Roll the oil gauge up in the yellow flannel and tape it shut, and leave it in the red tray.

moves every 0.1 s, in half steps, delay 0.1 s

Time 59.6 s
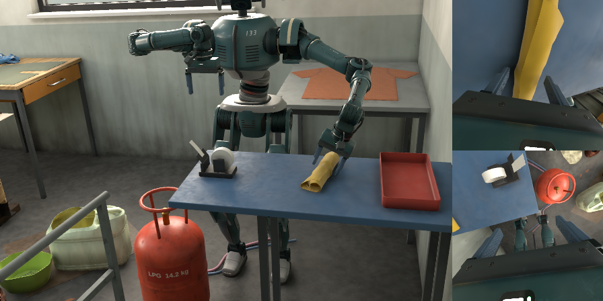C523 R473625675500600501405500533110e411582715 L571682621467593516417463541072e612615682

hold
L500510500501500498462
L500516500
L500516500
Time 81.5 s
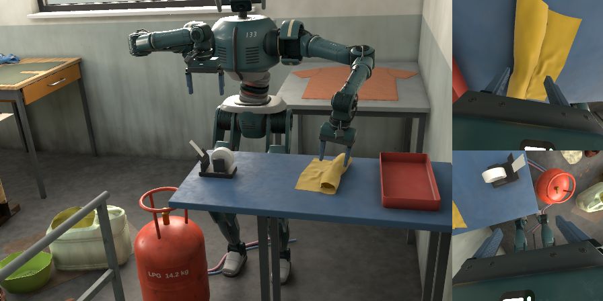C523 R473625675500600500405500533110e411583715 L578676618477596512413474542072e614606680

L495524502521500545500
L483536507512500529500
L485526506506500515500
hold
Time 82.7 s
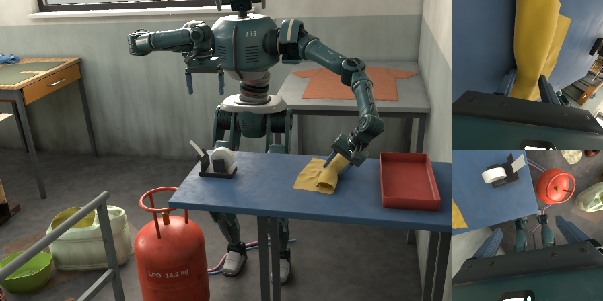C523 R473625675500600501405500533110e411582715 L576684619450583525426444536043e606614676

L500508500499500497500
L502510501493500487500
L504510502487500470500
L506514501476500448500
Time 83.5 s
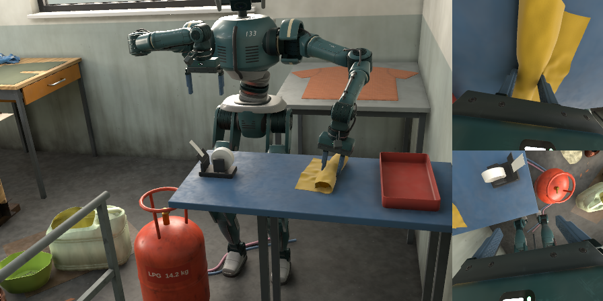C523 R473625675500600500405500533110e411582715 L576684619494600503411493544042e613605679

L510512499454500409500
L511512497461500424500
L507512499477500458500
hold
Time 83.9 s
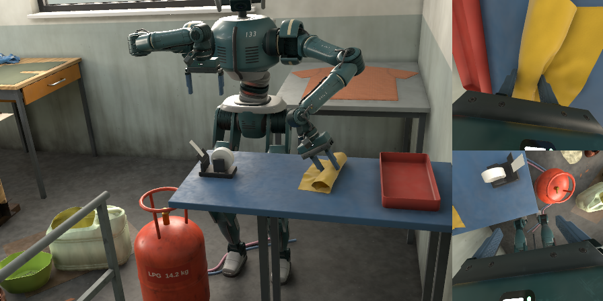C523 R473625675500600500405500533110e411583715 L577684618556578472430563535042e600605671

L506514501501500498490
hold
hold
hold
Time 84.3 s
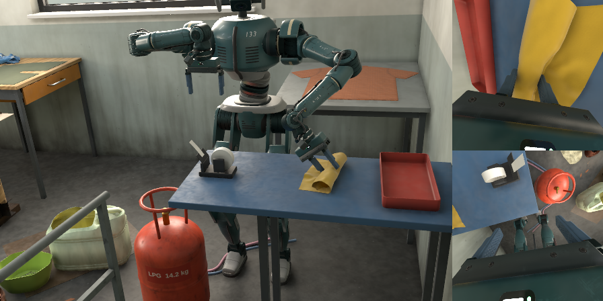C523 R473625675500600500405500533110e411583715 L577684618557577472431564534042e600605670

hold
L504508500
L504502502
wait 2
L502502501
hold
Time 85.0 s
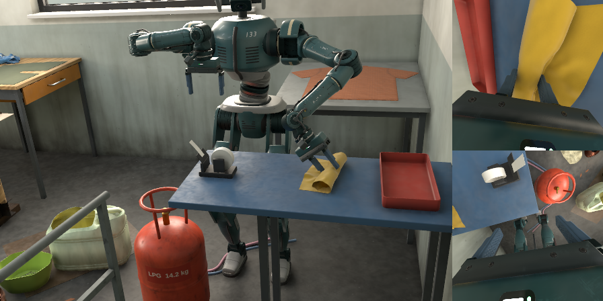C523 R473625675500600501405500533110e411583715 L577683618557577472431564534042e600605671

L500500500498500499531
L498496504
L493492505501500503500
L486478509507500513500
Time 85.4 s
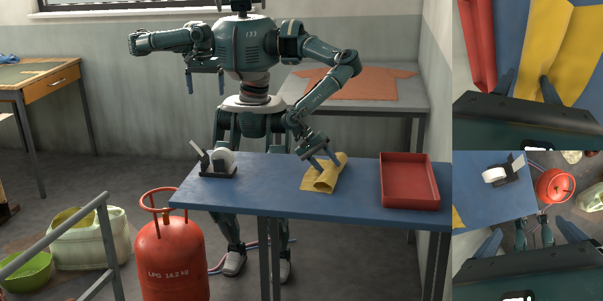C523 R473625675500600500405500533110e411583715 L576682619557577471431564534063e600604671

L482466508513500525500
L494464503527500551500
L508474498540500576500
L516488491544500590500
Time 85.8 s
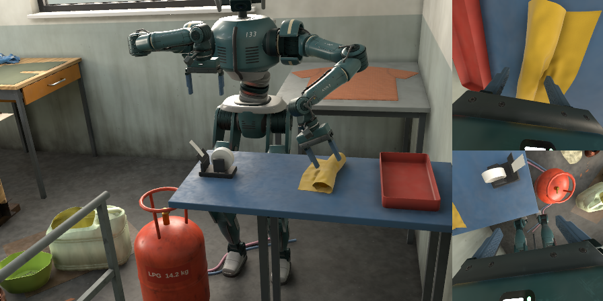C523 R473625675500600501405500533110e411583715 L575676620535592484417538541073e607601674

L518498487544500590500
L513506489538500577500e503520506
L507510492530500566500e481526485
L503514495526500557500
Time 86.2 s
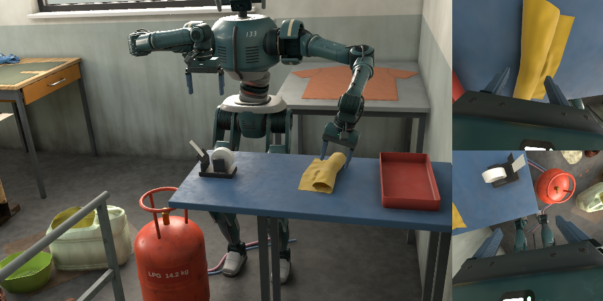C523 R473624675500600500405500533110e411583715 L578676618476596513414472542073e615603680

L495524502520500543500
L485534508513500527500
L485526508505500512500
hold
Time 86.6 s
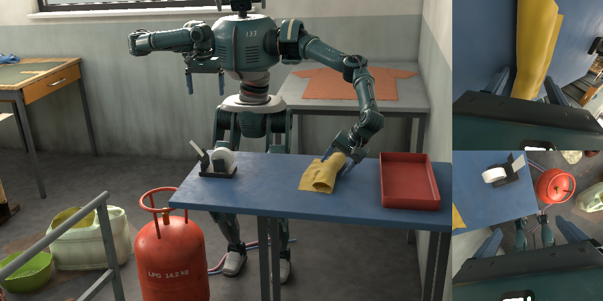C523 R473625675500600501405500533110e411582715 L577682619450583525426444537073e608611676

L497500501500500500500
hold
hold
L494508503500500500461
L488516505
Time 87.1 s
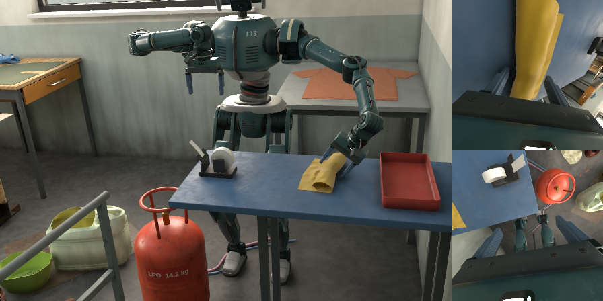C523 R473625675500600501405500533110e411582715 L576682619450583525426444537073e607612676

L491516504
L494512503
hold
L497504501499500497500
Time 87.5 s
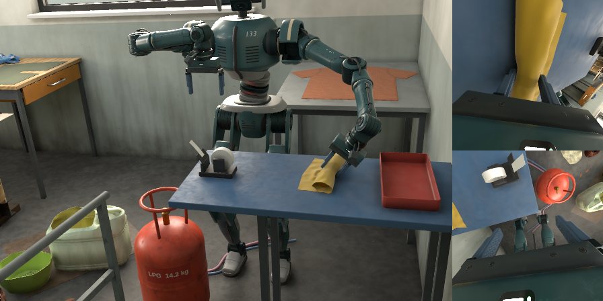C523 R473625675500600500405500533110e411582715 L575684620450583525426444537044e607613676

L499504502493500487500
L498506504486500472500
L495508504477500451500
L494510506469500435500
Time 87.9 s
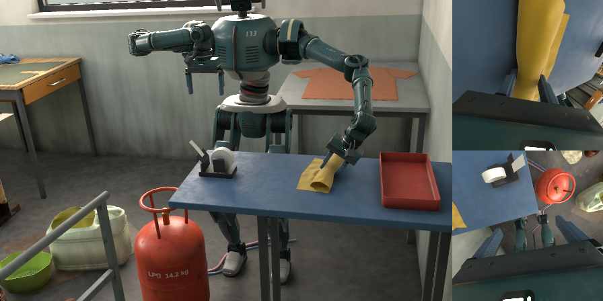C523 R473625675500600501405500533110e411582715 L574685620458588521421453539043e610610678

L496512507464500424500e504462497
L496512507460500415500e476470478
L494512506456500413500e447484460
L494510506457500415500
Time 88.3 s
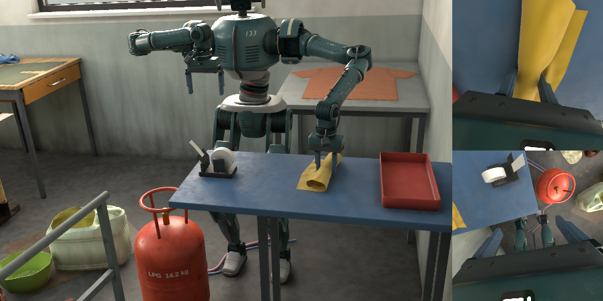C523 R473625675500600500405500533110e411583715 L572684621517598492412519544043e608602675

L496510503465500431500
L502512501482498463500
L504512500
L507512499500500500500
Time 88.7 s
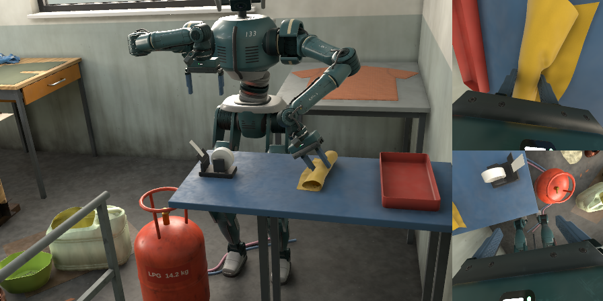C523 R473625675500600500405500533110e411583715 L570684621553581474427559536043e598603669

hold
hold
L504508502500500500529
L498500504
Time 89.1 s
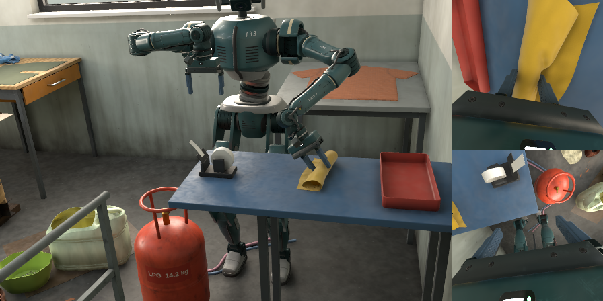C523 R473625675500600500405500533110e411583715 L570684621553581474427559536043e598603669

L489480508504500502500
L480464512508500511500
L487458507521498541500
L502466501537498570500
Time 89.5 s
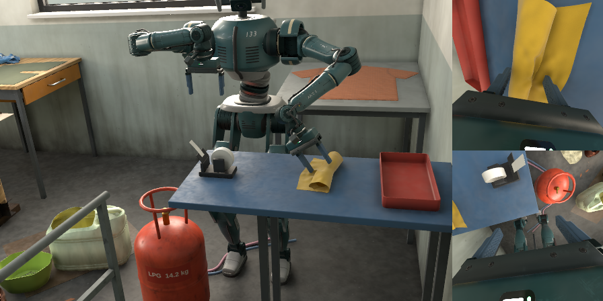C523 R473625675500600501405500533110e411583715 L567679623547585477424552538072e603600672

L515482492545500588500
L517494489545500593500
L516506488541498588500e524522520
L510514490539498580500
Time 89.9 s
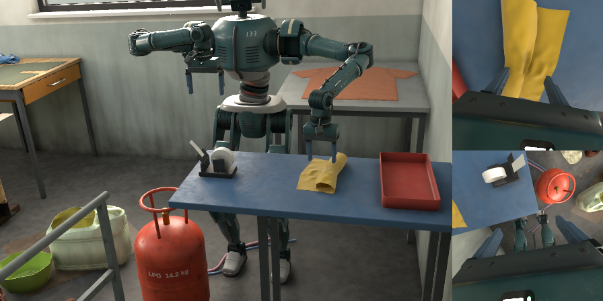C523 R473625675500600500405500533110e411583715 L570675623496600504411494544072e614601680

L498522495527500563500
L484536505517500541500
L482530508507500520500
L490514506503500506500
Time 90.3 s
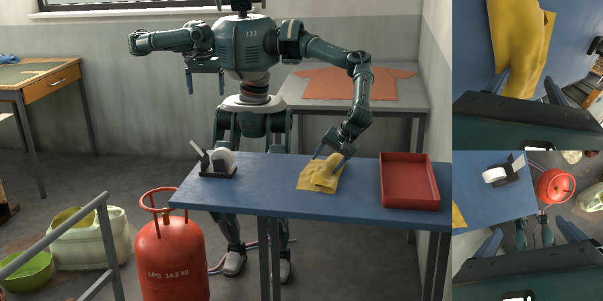C523 R473625675500600501405500533110e411582715 L569681622451584524425445537072e610610678

hold
hold
hold
hold
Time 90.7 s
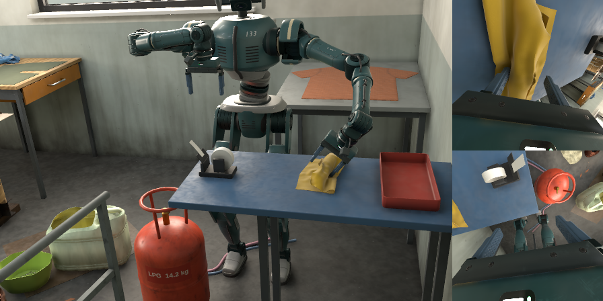C523 R473625675500600501405500533110e411582715 L569682622450583525426444537072e610610678

L503510499500500500462
L503516499
L503518499
L500514500
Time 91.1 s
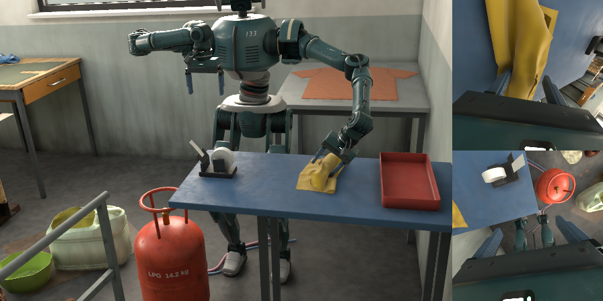C523 R473625675500600500405500533110e411582715 L569683622450583524426444537060e610611678

L499510502
L498506504499500497500
L498508504494500485500
L498510504487500470500
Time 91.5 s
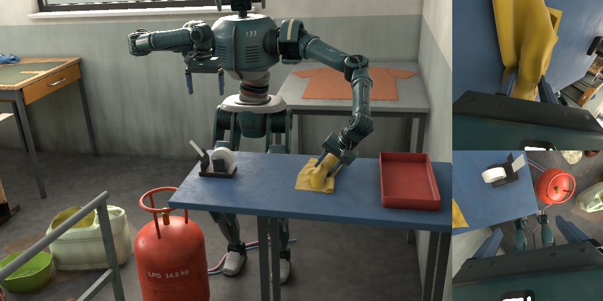C523 R473625675500600500405500533110e411582715 L569684622450583524425445537042e609611678

L498514504475500445500
L499516506465500422500e505454496
L502518505456500408500
L503518504452502404500
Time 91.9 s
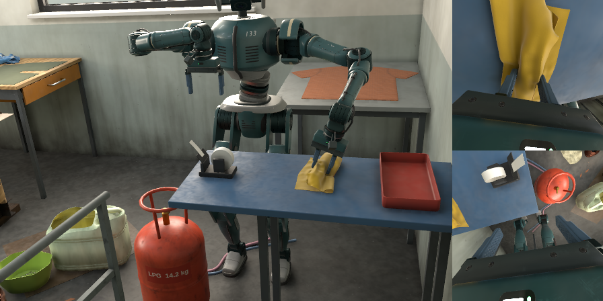C523 R473624675500600500405500533110e411582715 L568684623483598509412481543042e612604679

L504516500453500406500
L503512499457500415500
L504512500472500446500e430508465
L504512500489500478500e471502487
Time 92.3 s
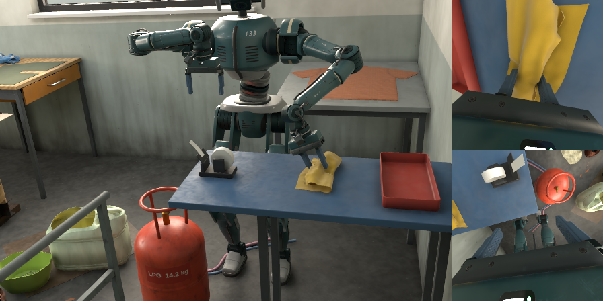C523 R473625675500600500405500533110e411583715 L567684623551583475426557537042e596602668

hold
hold
hold
hold
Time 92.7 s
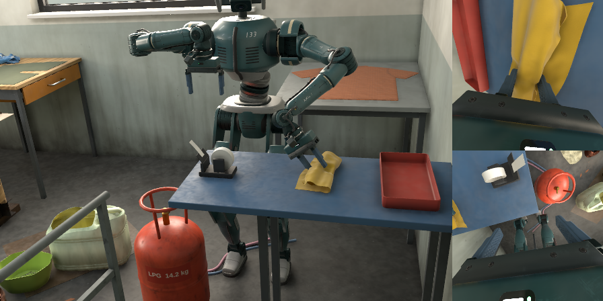C523 R473625675500600500405500533110e411583715 L567684623554580473428561535042e595602668

L504500502
L504486502
L503468499
L503454499
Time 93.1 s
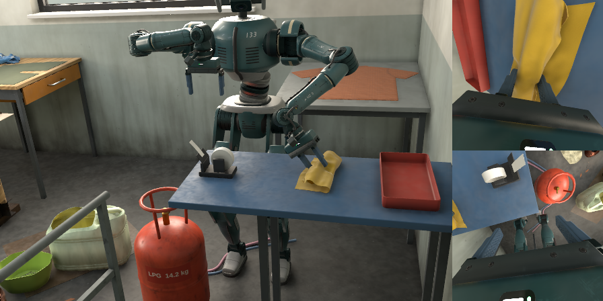C523 R473625675500600501405500533110e411583715 L568681623554580474428560536042e596600668

L512454495
L522464489
L534486484
L538506480
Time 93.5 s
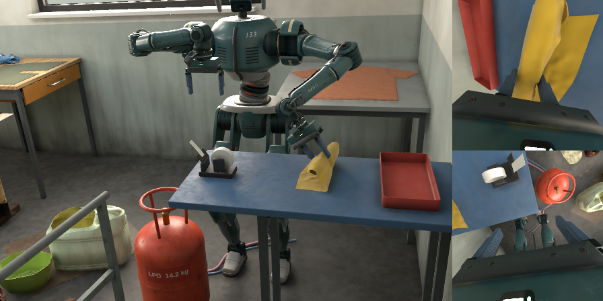C523 R473625675500600501405500533110e411583715 L572674621554580474428560535042e601597670

L540524481500500500500
L537530482
L535532482501500503500e505506503
L529530484
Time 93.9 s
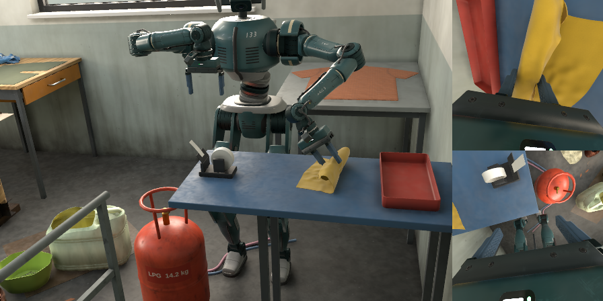C523 R473625675500600501405500533110e411583715 L580680617553581474428559536042e603599672

L525522487501500503500
L522514489501500503500
L513506493
hold
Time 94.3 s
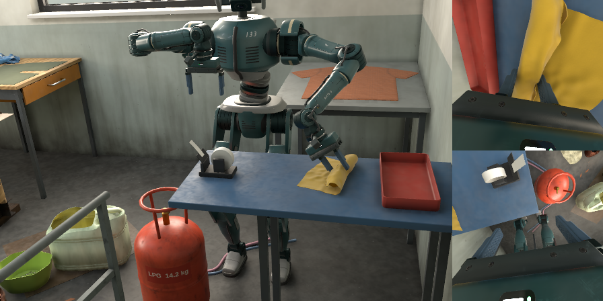C523 R473625675500600501405500533110e411583715 L585683614552582475427558536042e604600672

hold
hold
hold
L496492503500500500510
L493482505500500500509
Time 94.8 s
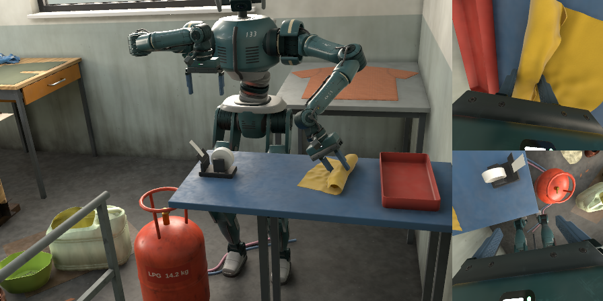C523 R473625675500600501405500533110e411583715 L585683615552582475427558536042e604600672

L487474507
L485470508
L488480505
hold
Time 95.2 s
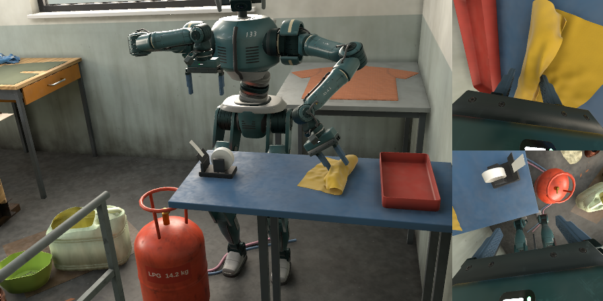C523 R473625675500600501405500533110e411583715 L582678616552582474427558536051e605598673

L500500500
hold
hold
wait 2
L498496499504500509539
